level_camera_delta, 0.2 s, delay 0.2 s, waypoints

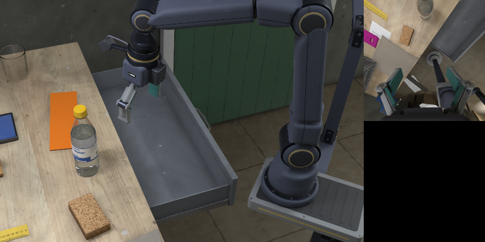R -67 740 858, -7 100 1, 53 3 85, 96. Camera 1931, 2 67 74, 100 -3 0

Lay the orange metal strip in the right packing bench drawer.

R402525607501537519500
